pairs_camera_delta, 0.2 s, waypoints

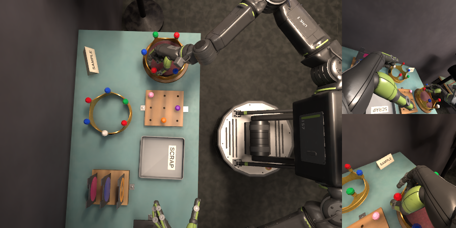R -64 -174 938, -48 50 72, -66 -75 8, 19, tips 15 23 124, 15 70 125, 6 43 72, -10 40 64, -22 40 57. L 17 256 707, -6 -92 39, 100 -6 2, 96, tips 15 12 123, 21 -106 124, 4 -106 125, -13 -107 122, -28 -104 102. Camera 1053, 0 -10 -100

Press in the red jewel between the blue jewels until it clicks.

R: position x=+0 y=+0 z=+0 grip=-1 thumb thumb_x=+0 thumb_y=+3 thumb_z=+0 index index_x=-1 index_y=-3 index_z=+0 middle middle_x=+0 middle_y=+0 middle_z=+2 ring ring_x=+0 ring_y=+0 ring_z=+2 little little_x=+1 little_y=-1 little_z=+2 | L: position x=+0 y=+0 z=+0 rotation rx=+0.0 ry=+0.1 rz=+0.0
